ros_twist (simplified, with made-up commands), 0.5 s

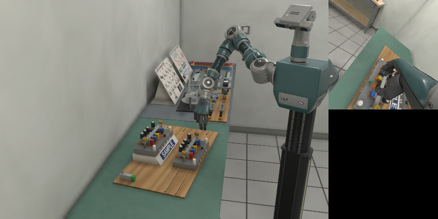R 187 -404 175, -1 0 -100, 92 39 -1, 41, tips 15 19 124, 24 75 125, 6 74 125, -10 40 66, -22 39 60. Base. Camera 1581 572 959, -69 -62 -38, -67 74 -1

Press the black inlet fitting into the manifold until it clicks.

twist: {linear: {x: -0.100, y: -0.001, z: 0.070}, angular: {x: 0.01, y: -0.02, z: -0.38}}
gripper: {position: 0.042}
thumb: {thumb_x: 0.000, thumb_y: 0.000, thumb_z: 0.000}
index: {index_x: 0.000, index_y: 0.000, index_z: 0.000}
middle: {middle_x: 0.000, middle_y: 0.000, middle_z: 0.000}
ring: {ring_x: 0.000, ring_y: 0.000, ring_z: 0.000}
little: {little_x: 0.000, little_y: 0.000, little_z: 0.000}
cmd_vel: {linear: {x: 0.000, y: 0.000}, angular: {z: 0.000}}
